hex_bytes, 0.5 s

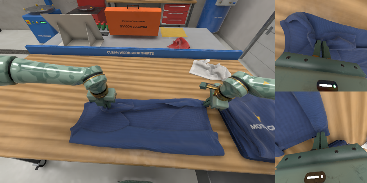R 362 475 332, 1 96 27, 22 -27 94, 2. L -152 460 312, 0 99 13, 100 0 -4, 6. Base. Head 3 49. Camera 1332, 0 75 66, 100 0 0

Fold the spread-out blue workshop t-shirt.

7F17BB838784810654FF87997FC8A7800800800EF1800800800800800
